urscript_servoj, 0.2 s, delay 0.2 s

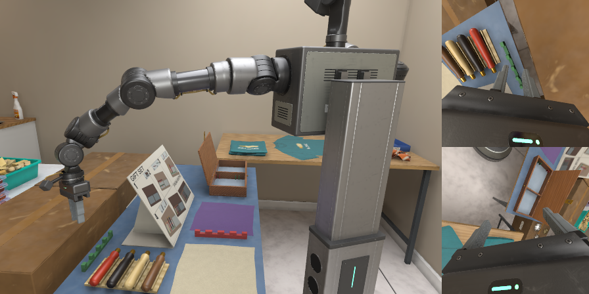R joints 110 11 -138 44 -53 70 120, 677 -193 440, -14 43 -89, -28 85 45, 110. L joints 50 88 -118 46 -37 37 11, 105 850 151, -12 -3 -99, 82 56 -11, 30. Torso joints 913. Base. Camera -805 635 622, 93 -26 -27, -27 -96 1
servoj([1.9192, 0.1853, -2.4085, 0.7646, -0.9320, 1.2259, 2.0998]) # right
rq_move(0) # right
servoj([0.8747, 1.5284, -2.0615, 0.8114, -0.6495, 0.6530, 0.2007]) # left
rq_move(186) # left
set_torso([0.913])
set_base([0.000, 0.000, 0.0000])

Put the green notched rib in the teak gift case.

servoj([1.9202, 0.1870, -2.4062, 0.7678, -0.9337, 1.2233, 2.0993]) # right
servoj([0.6281, 1.4377, -1.9921, 0.6499, -0.4923, 0.8498, 0.7728]) # left
